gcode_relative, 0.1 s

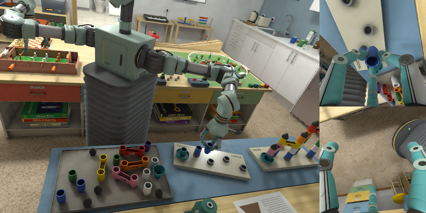R 164 -587 249, 0 0 -100, 0 100 0, 142, tips 0 -82 147, 71 41 147, -71 41 147. L 132 622 143, 1 0 -100, 71 70 0, 25, tips 0 20 146, 18 -10 146, -18 -11 146. Base. Camera 906 669 777, -76 -33 -55, -50 85 17

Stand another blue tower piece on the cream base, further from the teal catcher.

T2 G91 G1 X-16.6 Y17.1 Z-7.1 A0.0 B0.0 C0.0 S10.3
